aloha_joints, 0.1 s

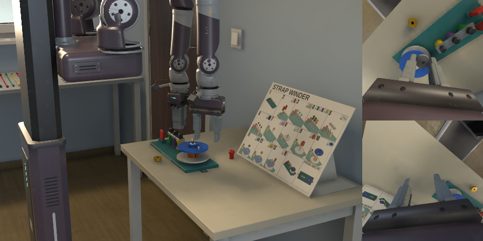R joints 16 18 72 90 8 2 -68, 299 -256 170, -1 1 -100, -71 71 1, 51. L joints -30 62 15 107 2 -4 -20, 337 30 124, 0 0 -100, 74 67 0, 31. Torso joints 853. Base. Camera -356 -1497 629, 40 87 -28, 91 -42 0
[-0.521, 1.081, 0.268, 1.861, 0.037, -0.066, -0.350, 0.33, 0.277, 0.307, 1.249, 1.563, 0.133, 0.029, -1.195, 0.54, 0.853, 0.000, 0.000, 0.000]

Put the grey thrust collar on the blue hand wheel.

[-0.589, 1.122, 0.205, 1.745, -0.029, 0.074, -0.180, 0.00, 0.277, 0.305, 1.251, 1.561, 0.134, 0.031, -1.196, 0.54, 0.853, 0.000, 0.000, 0.000]
